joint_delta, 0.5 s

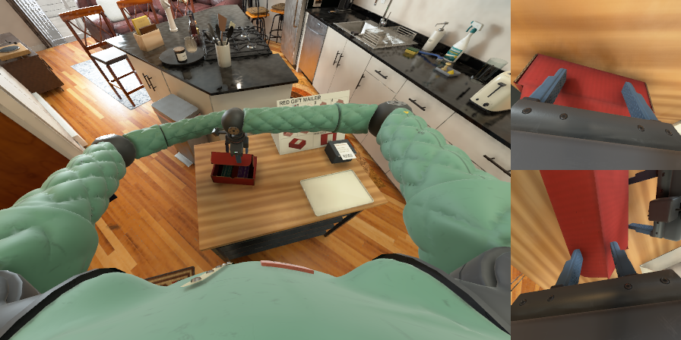R joints 73 26 -92 113 65 -88 2, 638 46 185, 11 -1 -99, 99 -7 11, 47. L joints 63 26 -84 81 83 -94 51, 757 69 51, -37 4 -93, -8 -100 -1, 91. Torso joints 829. Base. Head -3 54. Camera 139 -2 777, 57 -3 -82, -5 -100 0

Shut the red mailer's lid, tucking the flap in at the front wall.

R481496456507390526536501 L496501502501501505503499 B500500500 E501499
